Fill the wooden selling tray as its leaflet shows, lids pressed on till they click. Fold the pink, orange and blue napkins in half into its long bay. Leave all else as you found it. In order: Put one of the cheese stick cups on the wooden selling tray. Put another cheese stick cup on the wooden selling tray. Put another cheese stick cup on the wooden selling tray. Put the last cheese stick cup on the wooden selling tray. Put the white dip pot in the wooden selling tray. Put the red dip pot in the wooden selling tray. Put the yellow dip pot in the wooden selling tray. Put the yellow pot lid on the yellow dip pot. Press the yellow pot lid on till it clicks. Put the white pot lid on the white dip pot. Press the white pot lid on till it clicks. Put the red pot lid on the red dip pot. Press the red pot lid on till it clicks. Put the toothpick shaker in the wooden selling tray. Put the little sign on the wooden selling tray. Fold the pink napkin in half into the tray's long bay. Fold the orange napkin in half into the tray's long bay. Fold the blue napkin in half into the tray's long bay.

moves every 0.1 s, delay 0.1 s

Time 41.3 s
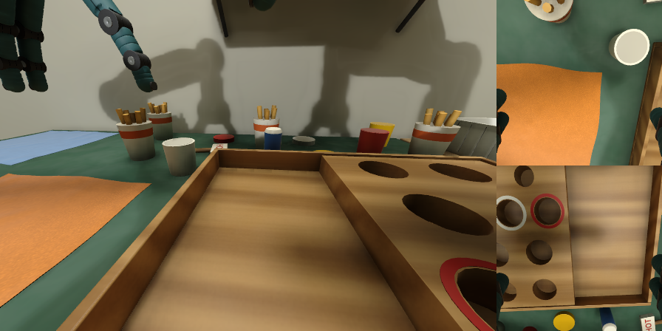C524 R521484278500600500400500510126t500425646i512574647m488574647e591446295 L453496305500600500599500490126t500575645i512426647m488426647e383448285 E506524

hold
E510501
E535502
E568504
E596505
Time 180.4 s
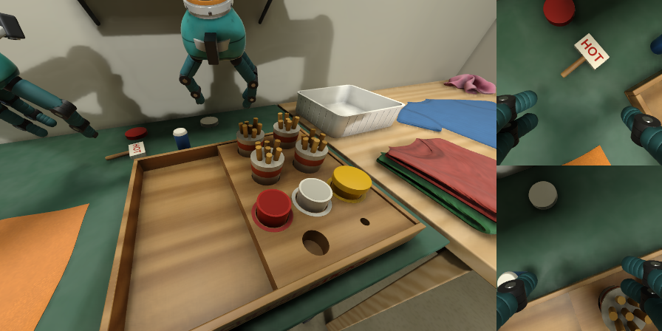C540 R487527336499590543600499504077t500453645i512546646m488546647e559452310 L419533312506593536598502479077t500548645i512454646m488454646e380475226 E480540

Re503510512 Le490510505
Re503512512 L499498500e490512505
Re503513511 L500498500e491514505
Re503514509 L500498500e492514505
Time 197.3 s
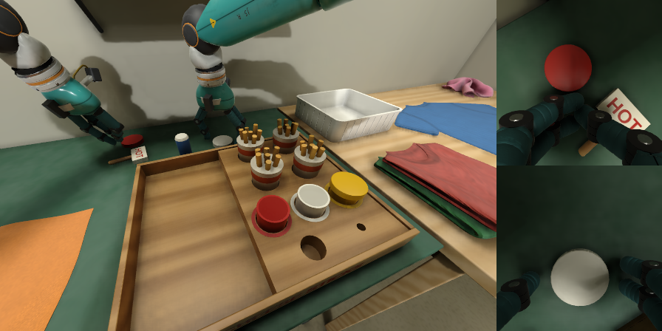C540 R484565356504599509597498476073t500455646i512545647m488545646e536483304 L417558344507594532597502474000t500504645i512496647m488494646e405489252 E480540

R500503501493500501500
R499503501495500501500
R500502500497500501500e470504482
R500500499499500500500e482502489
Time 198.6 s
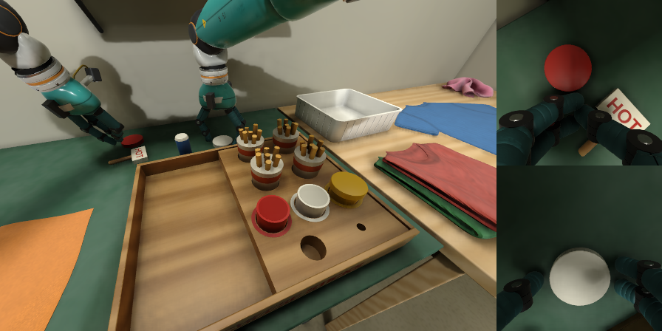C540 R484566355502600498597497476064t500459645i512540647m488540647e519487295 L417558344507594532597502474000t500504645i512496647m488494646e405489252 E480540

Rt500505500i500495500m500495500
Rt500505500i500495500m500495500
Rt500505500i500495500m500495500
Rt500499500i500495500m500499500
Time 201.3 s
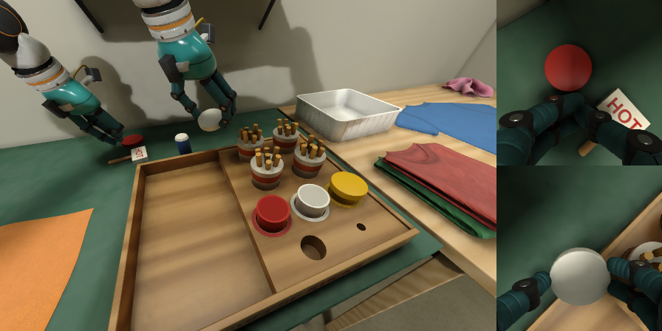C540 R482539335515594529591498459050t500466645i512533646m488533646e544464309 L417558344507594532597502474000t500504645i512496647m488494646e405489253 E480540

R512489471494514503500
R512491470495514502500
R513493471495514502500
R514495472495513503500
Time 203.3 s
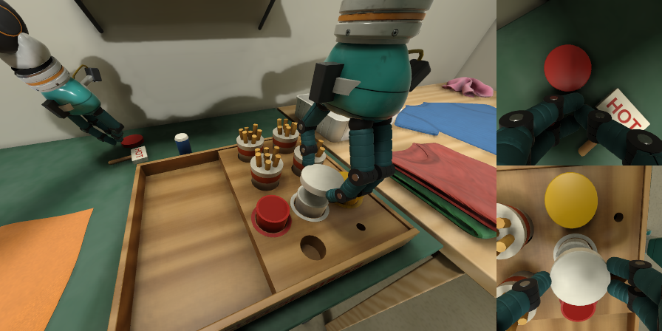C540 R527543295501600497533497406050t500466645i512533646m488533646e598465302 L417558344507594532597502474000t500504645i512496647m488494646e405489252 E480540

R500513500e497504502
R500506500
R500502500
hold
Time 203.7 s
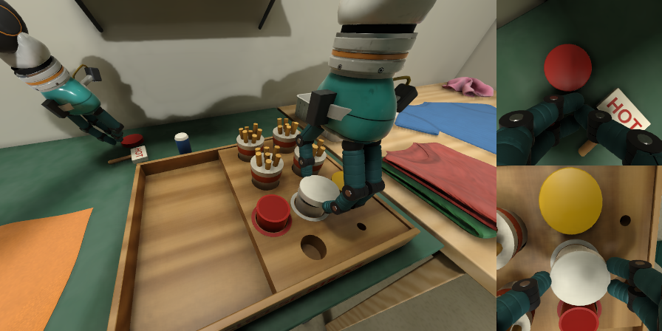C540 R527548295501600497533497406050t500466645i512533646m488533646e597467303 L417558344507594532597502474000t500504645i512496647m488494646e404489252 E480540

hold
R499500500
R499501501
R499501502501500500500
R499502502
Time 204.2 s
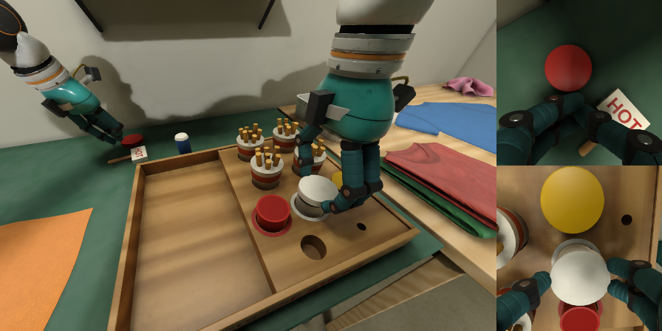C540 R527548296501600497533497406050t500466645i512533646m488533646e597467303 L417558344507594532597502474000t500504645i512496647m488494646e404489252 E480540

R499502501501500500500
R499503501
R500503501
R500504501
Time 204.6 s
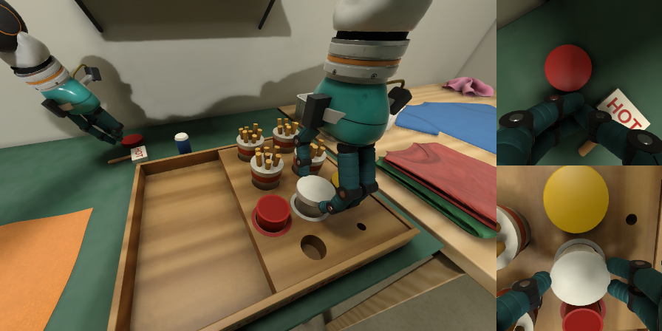C540 R526549296501600499533499406050t500466645i512533646m488533646e597468303 L417558344507594532597502474000t500504645i512496647m488494646e404489252 E480540

R500504500
R500504500
R500504500
R500504500
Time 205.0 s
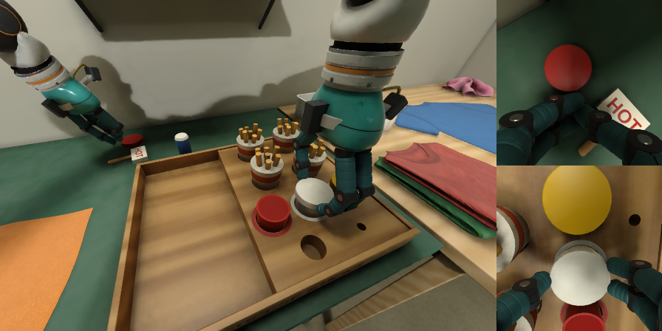C540 R526551296501600499533499406050t500466645i512533646m488533646e596469303 L417558344507594532597502474000t500504645i512496647m488494646e404489252 E480540

R500503500
R500502500
hold
hold
Rt500504500i500498500m500498500
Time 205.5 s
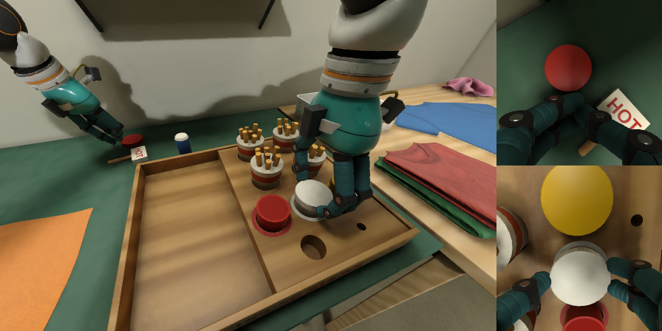C540 R526552296501600499533499406050t500466645i512533646m488533646e596470303 L417558344507594532597502474000t500504645i512496647m488494646e404489253 E480540

Rt500501500i500500501m500500501
Rt500498500i500502500m500502500
Rt500497500i500503500m500503500
Rt500496500i500504500m500504500
Rt500495500i500505500m500504500
hold
Rm500502500
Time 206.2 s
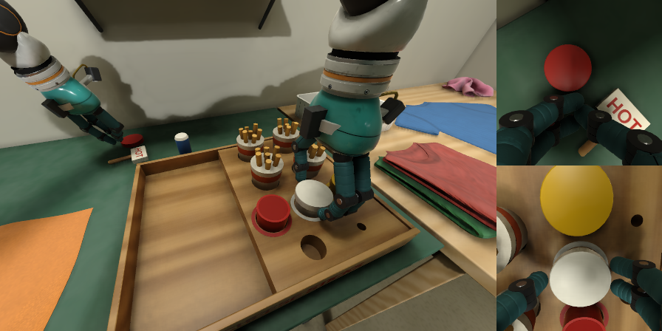C540 R526552296501600499533499406058t500462645i512537647m488537647e596470303 L417558344507594532597502474000t500504645i512496647m488494646e404489252 E480540

hold
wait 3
R500498500
R500497500
R500494500501500500500
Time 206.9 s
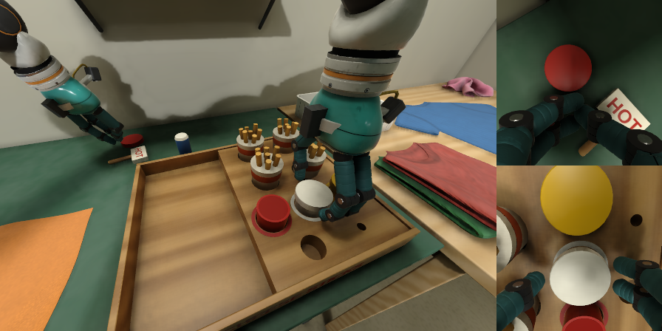C540 R526551296501600499533499406062t500459645i512539647m488539647e596470303 L417558344507594532597502474000t500504645i512496647m488494646e404489252 E480540

R500492500
R500491501501500500500
R500492501
R500493500
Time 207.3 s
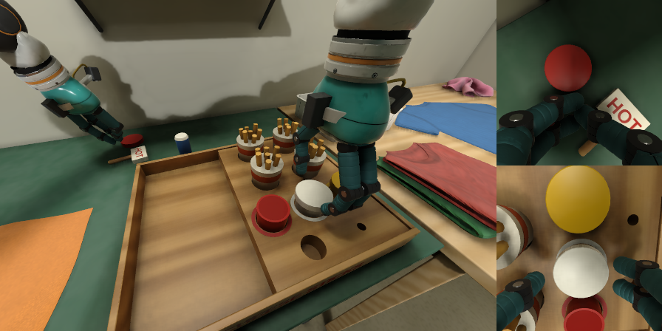C540 R526548296501600500533500406062t500459645i512539647m488539647e597467303 L417558344507594532597502474000t500504645i512496647m488494646e404489252 E480540

R499495500
hold
hold
Rt500504500i500496500m500496500
Rt500505500i500495500m500495500
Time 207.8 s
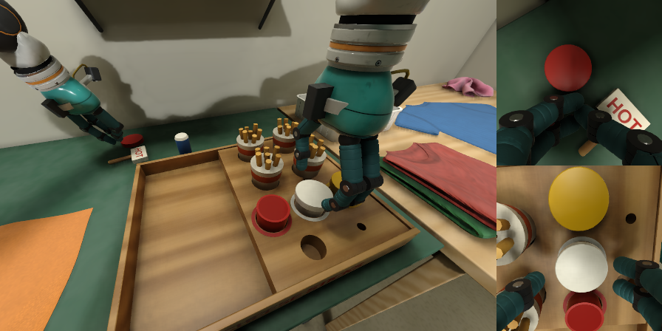C540 R526546296501600500533500406062t500460645i512539647m488539647e597467303 L417558344507594532597502474000t500504645i512496647m488494646e404489252 E480540

Rt500505500i500495500m500495500
Rt500505500i500495500m500495500
Rt500505500i500495500m500495500
Rt500505500i500495500m500495500
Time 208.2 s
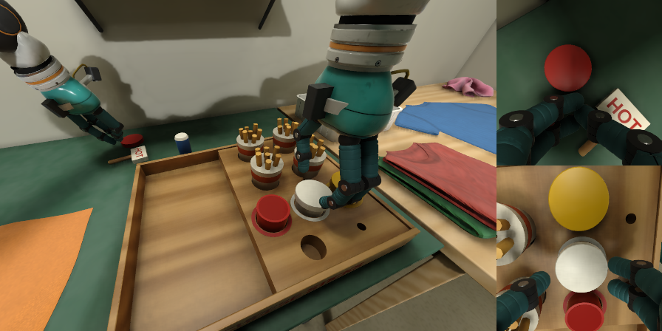C540 R526546296501600500533500406049t500466645i512533647m488533647e597467303 L417558344507594532597502474000t500504645i512496647m488494646e404489252 E480540

Rt500505500i500495500m500495500
Rt500505500i500495500m500495500
Rt500505500i500495500m500495500
Rt500505500i500495500m500495500
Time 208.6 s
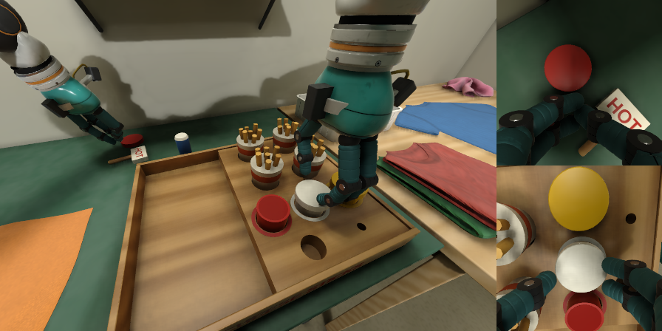C540 R526546296501600500533500406039t500471645i512528647m488528647e597467303 L417558344507594532597502474000t500504645i512496647m488494646e404489252 E480540

Rt500505500i500495500m500495500
Rt500505500i500495500m500495500
Rt500505500i500495500m500495500
Rt500505500i500495500m500495500
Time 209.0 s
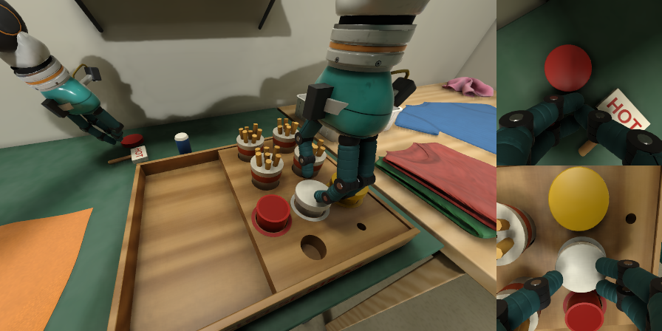C540 R526546296501600500533500406027t500478645i512521647m488521647e597467303 L417558344507594532597502474000t500504645i512496647m488494646e404489252 E480540

Rt500505500i500495500m500495500
Rt500505500i500495500m500495500
Rt500505500i500495500m500495500
Rt500505500i500495500m500495500
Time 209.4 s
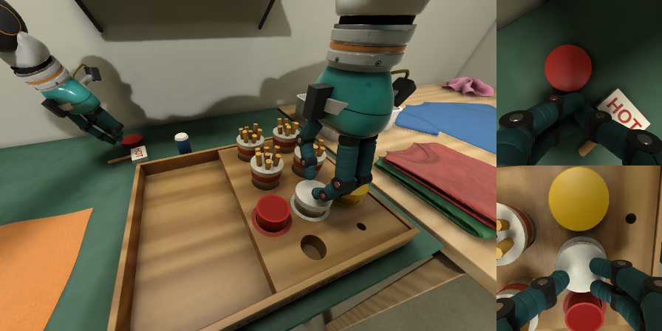C540 R526546296501600500533500406017t500483645i512517647m488517647e597467303 L417558344507594532597502474000t500504645i512496647m488494646e404489252 E480540

Rt500505500i500495500m500495500
Rt500505500i500495500m500494500
Rt500505500i500495500m500494500
Rt500505500i500495500m500494500
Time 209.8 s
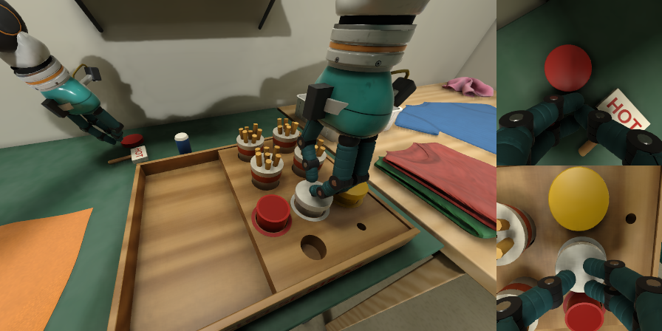C540 R526546296501600500533500406005t500489645i512511647m488511647e597467303 L417558344507594532597502474000t500504645i512496647m488494646e404489252 E480540

Rt500505500i500495500m500494500
Rt500501500i500499500m500499500
Rt500508496i500493497m500493497
Rt500519489i500485492m500485492
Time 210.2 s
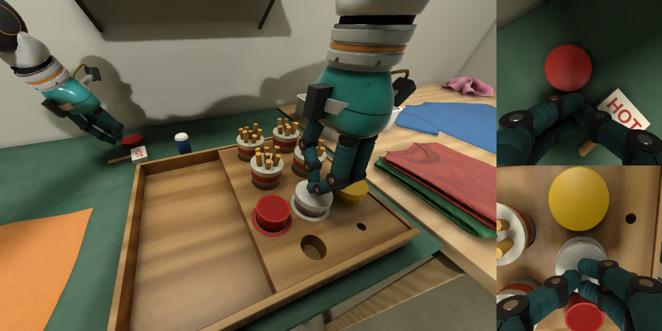C540 R526546296501600500533500406000t500494645i512506646m488505647e597467303 L417558344507594532597502474000t500504645i512496647m488494646e404489252 E480540

Rt500528482i500477488m500477487
hold
Rt500518489i500485493m500484492
Rt500510494i500492496m500491495
Rt500504497i500496498m500496498
Rt500498500i500501500m500501500
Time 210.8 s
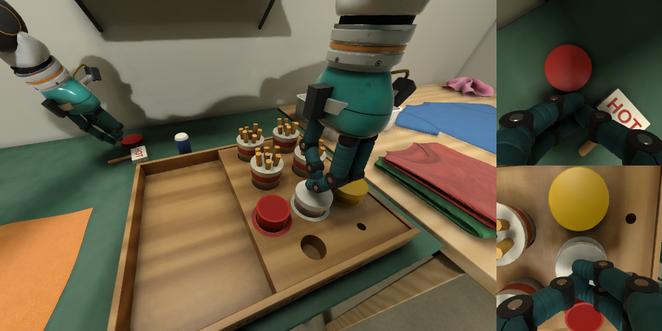C540 R526546296501600500533500406000t500500642i512502645m488501645e597467303 L417558344507594532597502474000t500504645i512496647m488494646e404489252 E480540

Rt500496501i500503501m500502501
R500501500m500502501
R500503500t500497501
R500504500
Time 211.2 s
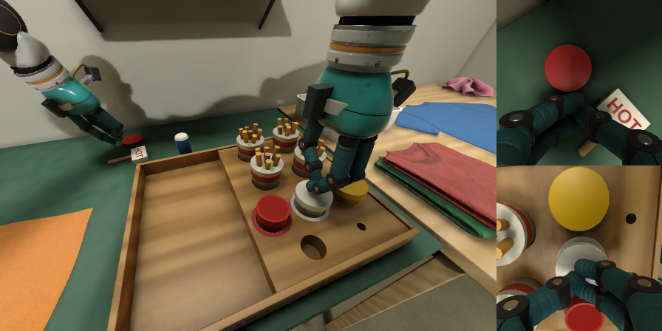C540 R526547296501600500533500406000t500496643i512504645m488503646e597467303 L417558344507594532597502474000t500504645i512496647m488494646e404489252 E480540

R500505500
R500506500
R500506500
R500506500
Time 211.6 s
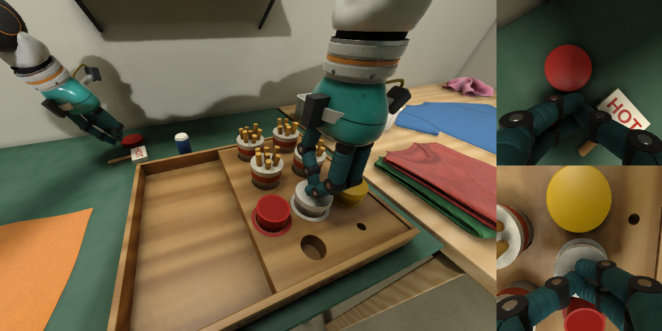C540 R526549296501600500533500406000t500496643i512504646m488503646e596469303 L417558344507594532597502474000t500504645i512496647m488494646e404489252 E480540

R500507500
R500509500
R500510501t500504498i500497499m500498499
R501511501t500516491i500488495m500489495
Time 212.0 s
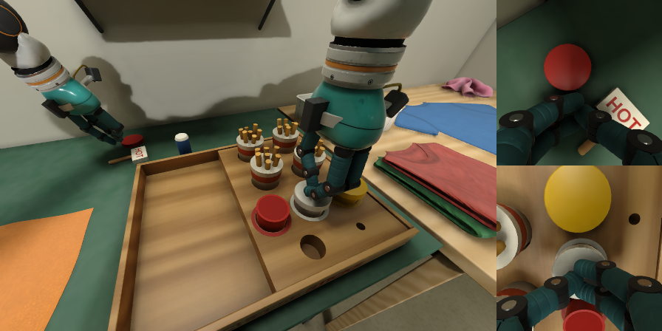C540 R526550296501600500533500406000t500495643i512504645m488502645e596469303 L417558344507594532597502474000t500504645i512496647m488494646e405489253 E480540

R501511501t500526483i500480489m500480489
R500511501t500526483i500480489m500480489
hold
R500510503t500522485
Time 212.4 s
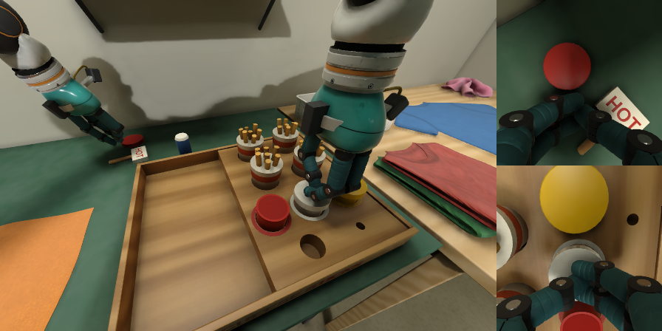C540 R526550296501600500533500406000t500502640i512501642m488500642e596470304 L417558344507594532597502474000t500504645i512496647m488494646e405489253 E480540

hold
Ri500481491m500481491
hold
R499510504
R499511504
R499512504
R499514504
hold
R500515504
hold
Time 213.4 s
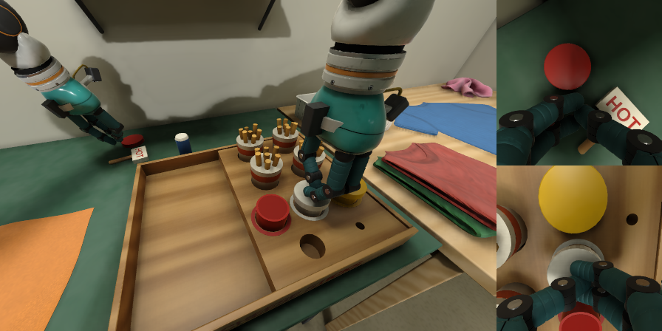C540 R526550296501600500534500406000t500502640i512500642m488499642e596470304 L417558344507594533597502474000t500504645i512496647m488494646e404489253 E480540

hold
R500514504
R500512504
R499508504
R499504504
R499500504
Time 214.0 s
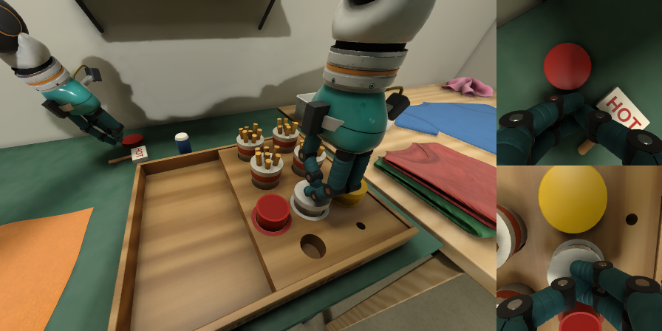C540 R526550296501600500533500406000t500501641i512500643m488499643e596470304 L417558344507594532597502474000t500504645i512496647m488494646e404489253 E480540

R500496504m500482490
R500493502t500522485
R500491500
R500493499
